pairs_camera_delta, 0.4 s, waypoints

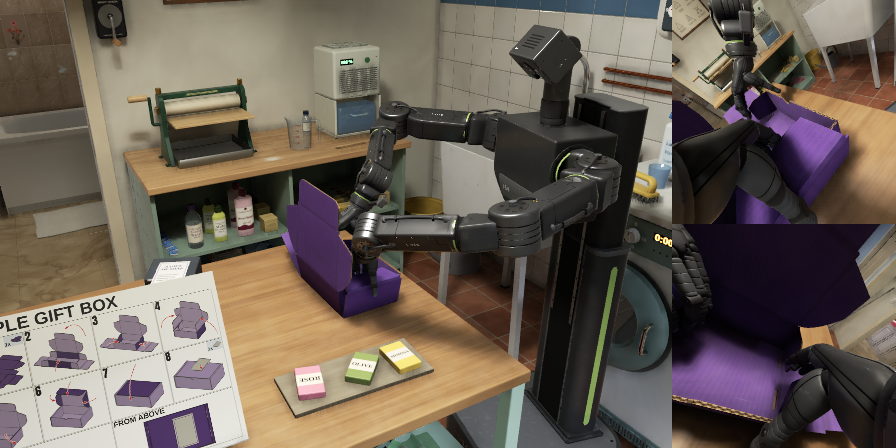R 29 65 1573, 10 95 28, -98 14 -16, 81, tips 13 -13 102, 18 92 103, 4 93 104, -10 93 100, -24 90 84. L 76 138 1402, 9 90 42, 25 39 -89, 81, tips 13 11 103, 17 -83 105, 3 -89 105, -10 -90 102, -24 -88 86. Base. Camera 765, -3 -91 -41

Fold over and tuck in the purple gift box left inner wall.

R: position x=+0 y=+0 z=+0 rotation rx=+0.0 ry=+0.0 rz=-0.1 thumb thumb_x=+0 thumb_y=-1 thumb_z=-1 index index_x=+0 index_y=+0 index_z=+0 middle middle_x=+0 middle_y=+0 middle_z=+0 ring ring_x=+0 ring_y=+1 ring_z=+0 little little_x=+0 little_y=+1 little_z=-1 | L: position x=+2 y=+1 z=+0 rotation rx=+0.6 ry=-2.5 rz=-1.2 grip=-2 thumb thumb_x=-1 thumb_y=-1 thumb_z=+0 index index_x=+0 index_y=+0 index_z=+0 middle middle_x=+0 middle_y=+11 middle_z=+0 ring ring_x=+0 ring_y=+8 ring_z=+0 little little_x=+0 little_y=+3 little_z=+2 | base forward=+0 left=+0 turn_left=+0.0
